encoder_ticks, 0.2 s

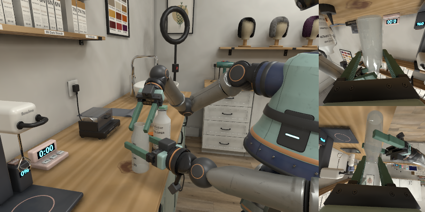R joints 17 52 6 121 77 -75 -9, 477 -262 192, 63 51 -58, -63 78 0, 34. L joints 65 -1 -90 69 -145 -10 -149, 473 -276 140, 23 -97 1, 97 23 -1, 66. Torso joints 369. Camera 730 232 411, -53 -81 -27, -84 55 1
2245,2641,2119,3430,2926,1194,1940,34,2782,2036,1024,2829,399,1931,351,66,369

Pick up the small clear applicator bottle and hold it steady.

2246,2641,2119,3430,2926,1194,1941,28,2782,2036,1024,2830,399,1931,351,59,369
